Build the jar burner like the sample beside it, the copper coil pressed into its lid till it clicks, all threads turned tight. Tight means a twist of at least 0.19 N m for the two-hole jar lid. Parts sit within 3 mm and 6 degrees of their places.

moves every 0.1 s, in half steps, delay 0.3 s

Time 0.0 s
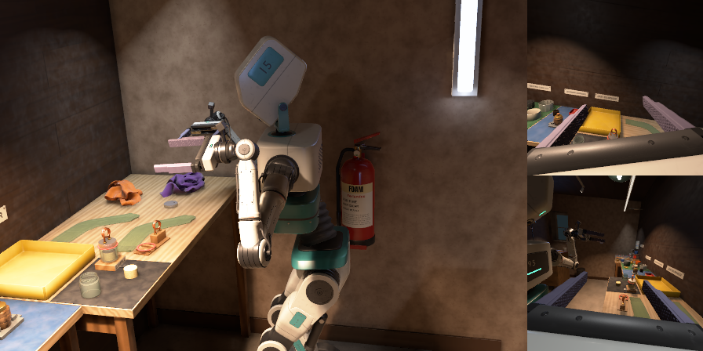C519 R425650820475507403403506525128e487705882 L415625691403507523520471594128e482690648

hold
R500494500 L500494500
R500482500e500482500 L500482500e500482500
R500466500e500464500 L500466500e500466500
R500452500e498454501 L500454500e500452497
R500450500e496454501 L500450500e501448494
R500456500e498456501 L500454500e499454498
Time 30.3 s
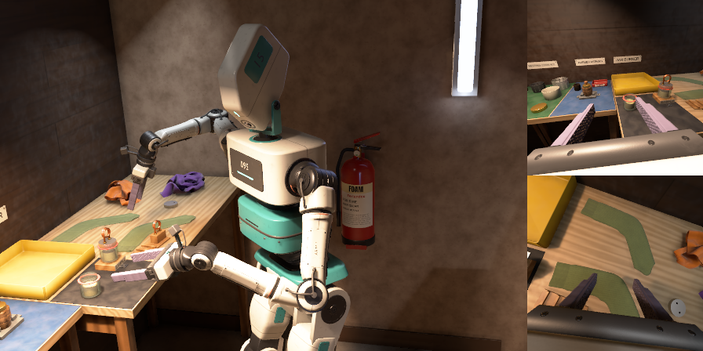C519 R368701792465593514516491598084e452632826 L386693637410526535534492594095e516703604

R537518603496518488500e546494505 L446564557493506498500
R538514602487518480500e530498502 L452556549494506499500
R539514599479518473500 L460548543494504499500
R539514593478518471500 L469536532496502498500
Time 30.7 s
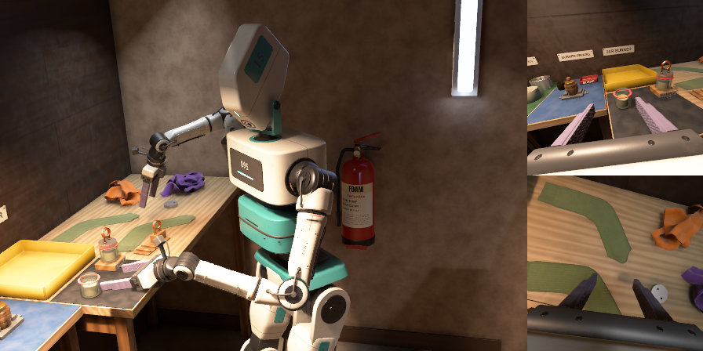C519 R376707814472594518529491595084e464630828 L374707650412529539539497592095e505704612

R537516588479516473500 L478526524497502500500
R531522577484514479500 L489514511
R524526564491512485500 L497504502
R518524549497510492500
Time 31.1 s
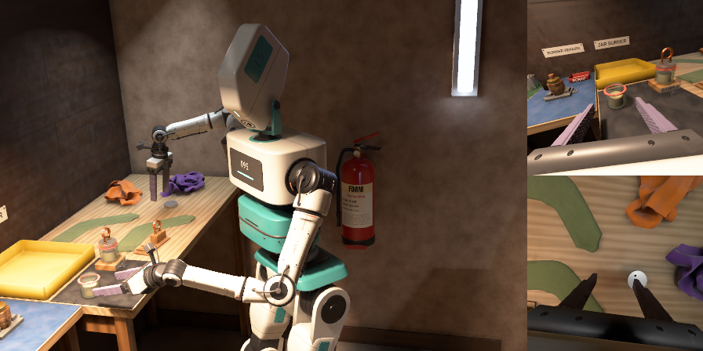C519 R384710835493600504540499591084e463630828 L367715658414530540542500591095e499704617

R511520534500508497500
R505512519
hold
hold
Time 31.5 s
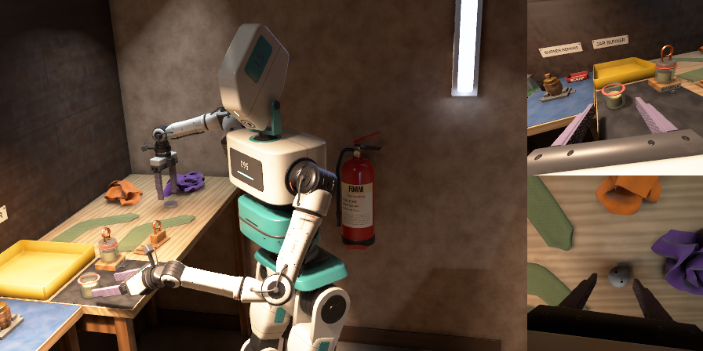C519 R388715846500600499547501588084e459631828 L366716658414530540542500591095e498704617

hold
hold
R504522499e501510502 L485506507499500498500
R506544498e498514501 L470512513
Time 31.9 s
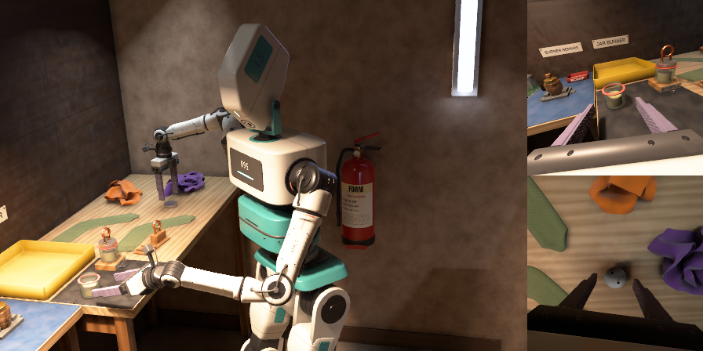C519 R388716847500600500548500588084e459631828 L366716658414530540542500591095e498704617

R503548498 L460514521
R502538499 L457516520
R502522499 L457514520
L459514519
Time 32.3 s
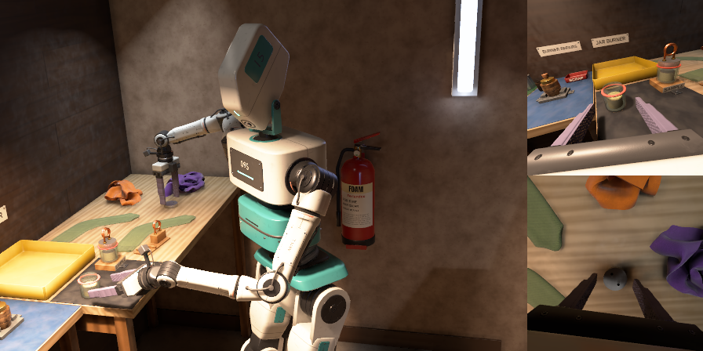C519 R389723846500600500548500588084e459633828 L361718661414531540542500591095e493702620

R500500500 L465512517
L473510511
L485506504
hold
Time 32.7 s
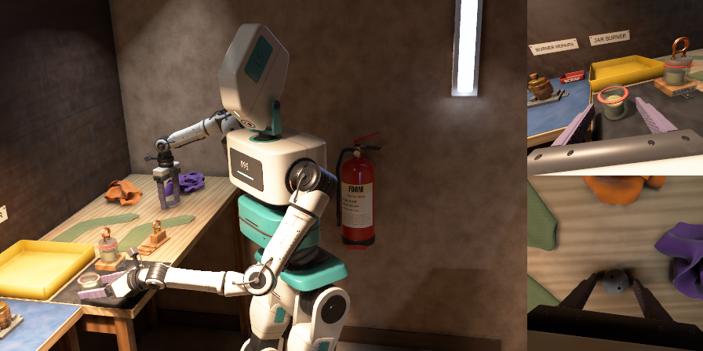C519 R389726846500600500548500588084e458634828 L352721665414531540542500591095e484698624

hold
hold
R500500500500500500471 L500500500500500500461
hold
hold
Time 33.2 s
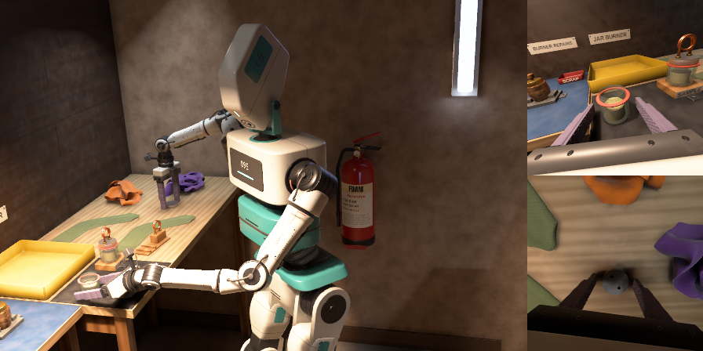C519 R389726846500600500548500588084e458634828 L350722666414531540542500591095e482697625

hold
hold
hold
hold
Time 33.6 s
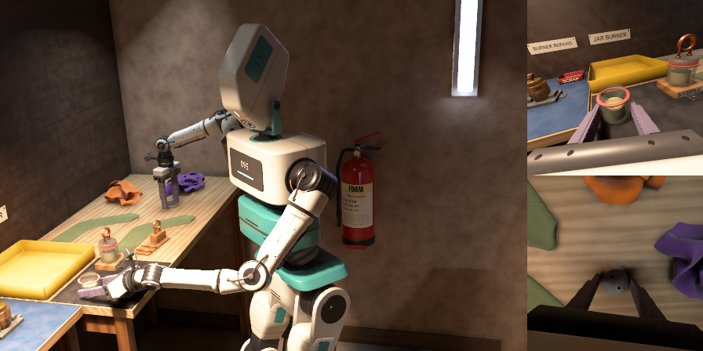C519 R389726846500600500548500588058e458634828 L350722666414531540542500591061e482697625

hold
R499484496500492500500
R499466488503480500500
R495454471505466504500
R489448450510456507500e530488502
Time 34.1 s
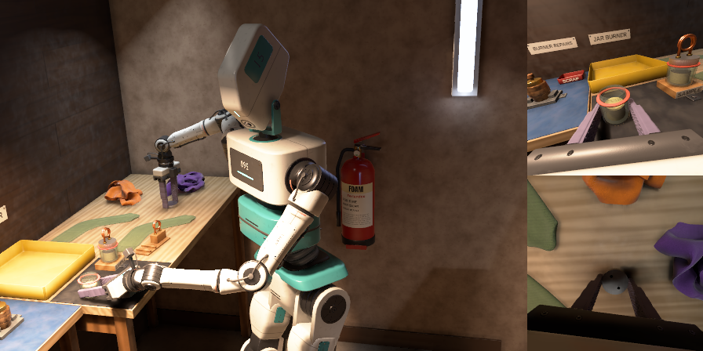C519 R389724846500600500546500589058e458633828 L350722666414531540542500591061e482697625

R484448434520446513500e540488502
R479450423526440518500
R477452414529438521500
R476454410527438519500
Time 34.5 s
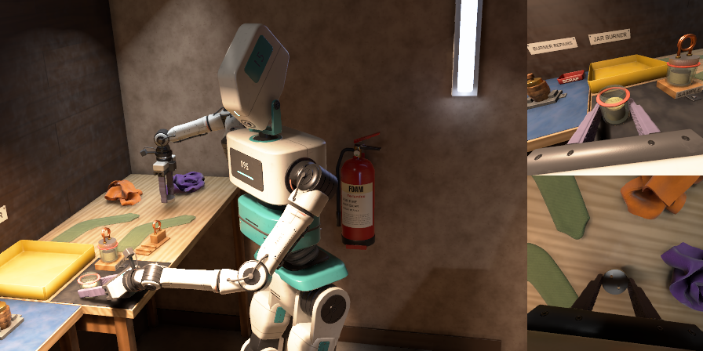C519 R387714836493599508515493599058e465630828 L350722666414531540542500591061e482697625

R478456403524436512500
R479460397519434505500e490500500
R480462392514434499500e469506499
R481464393512434493500e453508498
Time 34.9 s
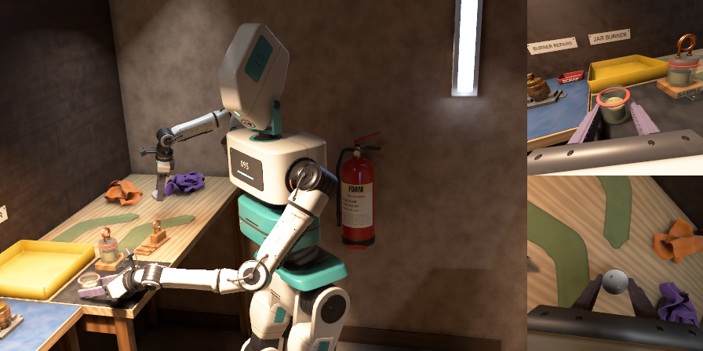C519 R382703817473594521471471591058e470626828 L350722666414531540542500591061e482697625

R483466392513434490500
R481468391511434491500
R483470389510434493500
R483470389511434494500
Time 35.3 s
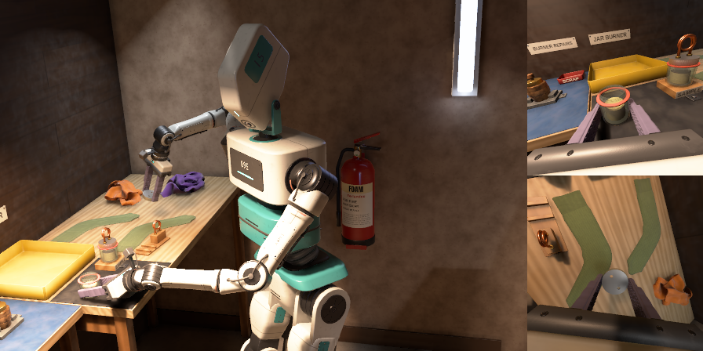C519 R378695793466593516431464562058e460627827 L350722666414531540542500591061e482697625

R480472389512434496500
R480476389512434499500
R480478389512434499500
R480478389513434500500
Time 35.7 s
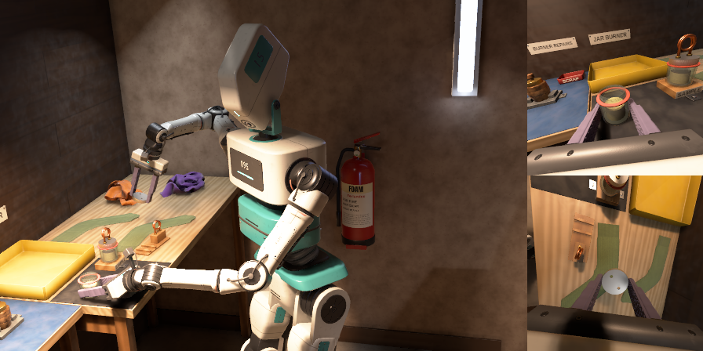C519 R373688769465593507408464517058e443631824 L350722666414531540542500591061e482697625

R479482387512434503500
R481484386512434503500
R481488386514434505500e419522428
R478490386512436506500
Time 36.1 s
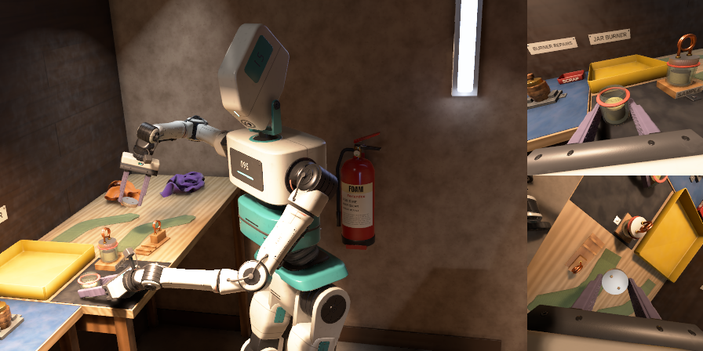C519 R369684745464593498412465468058e422639813 L350722666414531540542500591061e482697625

R478496386513436507500
R479502387513434507500
R479510387515434509500
R477516389515434506500
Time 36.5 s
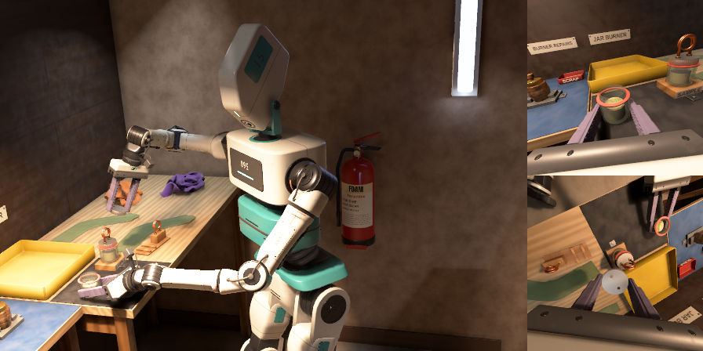C519 R364682720464593490440468427058e406643796 L350722666414531540542500591061e482697625

R481524393518434497500
R483530399523436487500
R484536407527438479500
R485540415526440475500
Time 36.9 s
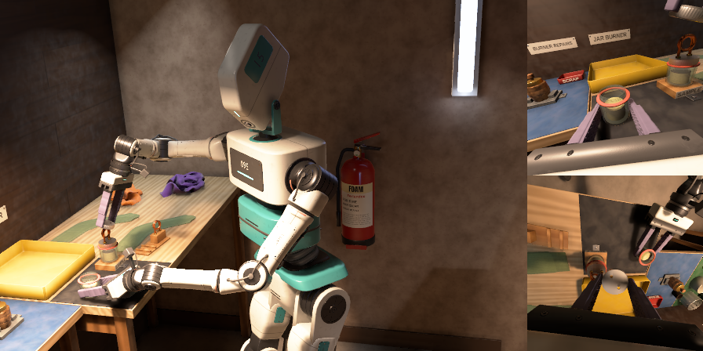C519 R360685696469594484484479404058e396646776 L350722666414531540542500591061e482697625

R487540424522444476500
R486538433518450481500
R486532443513456487500
R486528453508462494500
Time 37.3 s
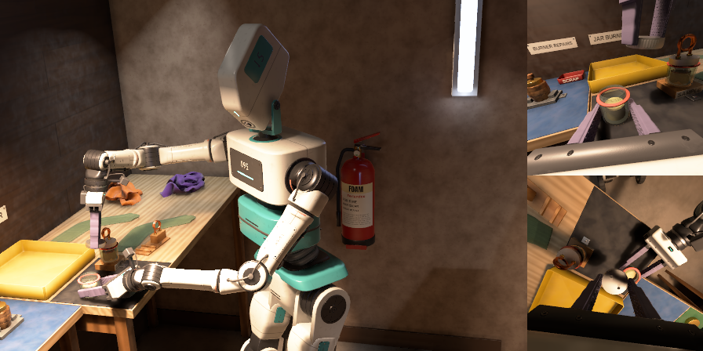C519 R356694677492600494526496404058e392644748 L350722666414531540542500591061e482697625

R488522464502472499500
R490518475500480500500
R496510488500490500500
hold
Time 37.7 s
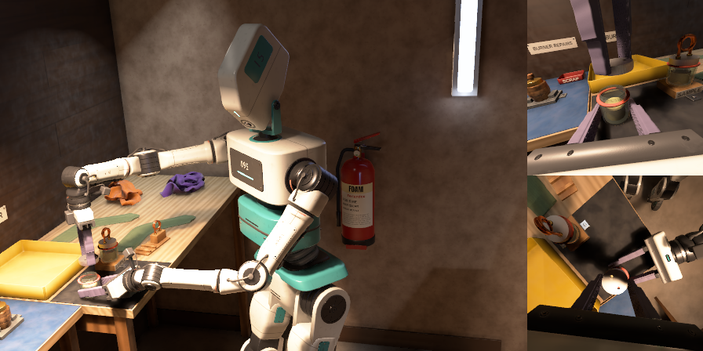C519 R354700666500600500552500415058e395642728 L350722666414531540542500591061e482697625

hold
R498500501
hold
hold
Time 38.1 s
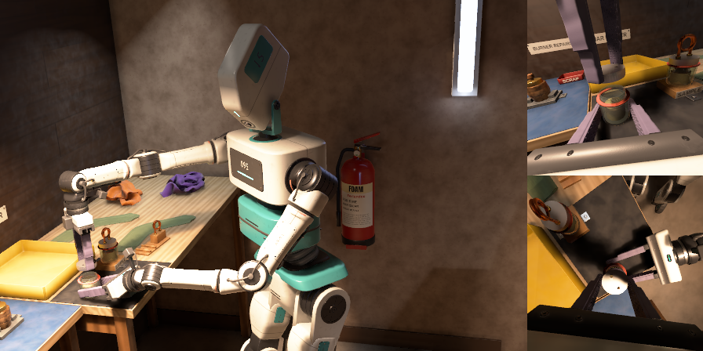C519 R353701665500600500556500417058e396643726 L350722666414531540542500591061e482697625

hold
R500514500495500506500
R501526502491500512500
R501528504491500512500
R501522502493500508500
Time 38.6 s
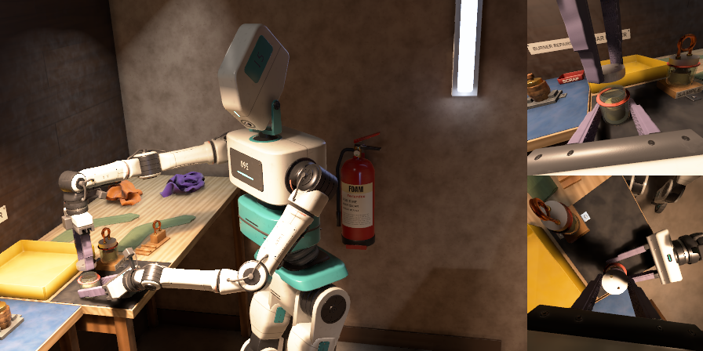C519 R353701664499600499556500417058e395644728 L350722666414531540542500591061e482697625

R500518500
R500516500
R499510498500500497500
R498506497504500495500
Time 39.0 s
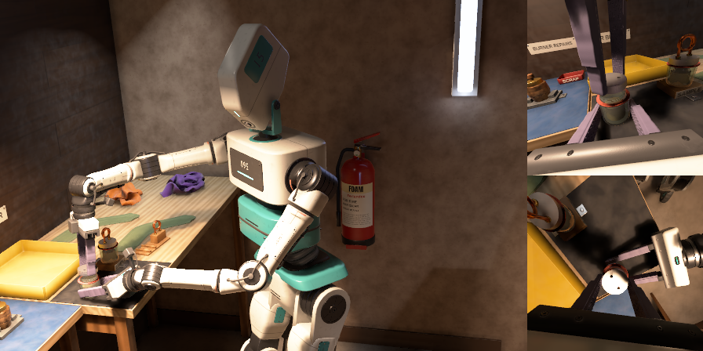C519 R353707665491599494556500417058e393648735 L350722666414531540542500591061e482697625

R498504497507500490500
R499504498510500487500
R500508500
R500510500503500500500
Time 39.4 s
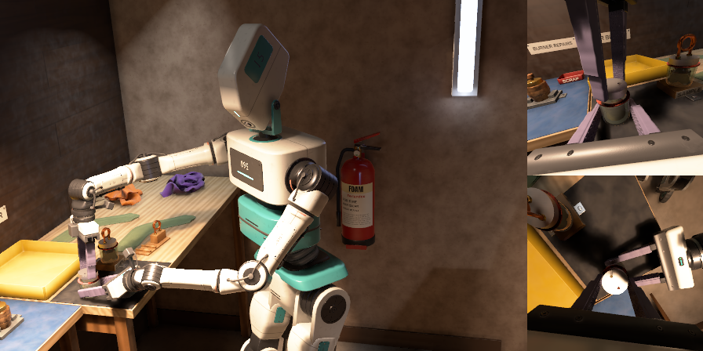C519 R353709665495600496556499417058e395648730 L350722666414531540542500591061e482697625

hold
hold
R498504501500544500500
R498504501500588500500
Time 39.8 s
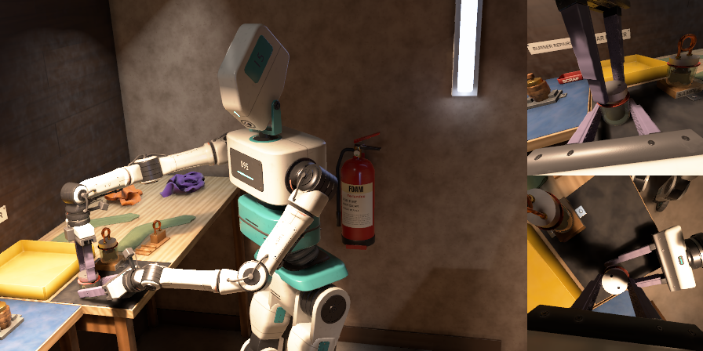C519 R353710664500600500556500417058e396647726 L350722666414531540542500591061e482697625

R498506501500604500500
R498506501500606500500
R498506501500608500500
R498506501500608500500
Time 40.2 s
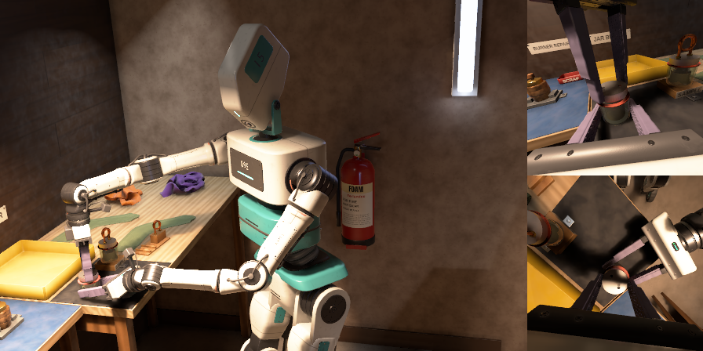C519 R353710664500600500519500402058e396647726 L350722666414531540542500591061e482697625

R498506501500608500500
R498506501500608500500
R498506501500606500500
R498506501500606500500
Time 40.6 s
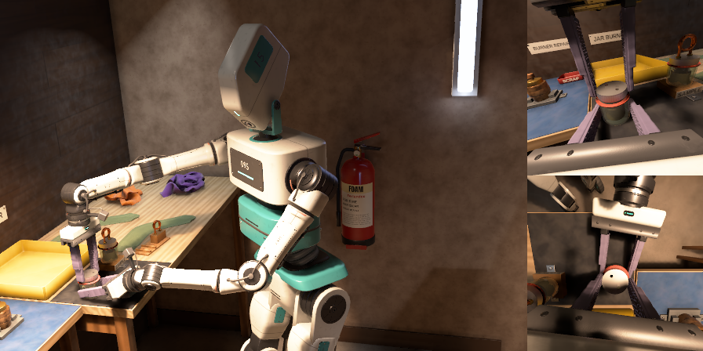C519 R353710665500600500443500418058e396648726 L350722666414531540542500591061e482697625

R498506501498608501500e500514500
R498506501498608501500
R498506501500608500500
R498504501500606500500
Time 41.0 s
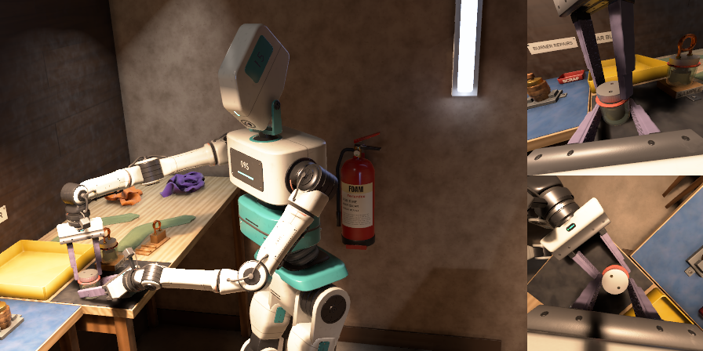C519 R353710665500600500402500482058e396649726 L350722666414531540542500591061e482697625

R498506501500606500500
R498506501500608500500
R498506501500608500500
R498506501500608500500
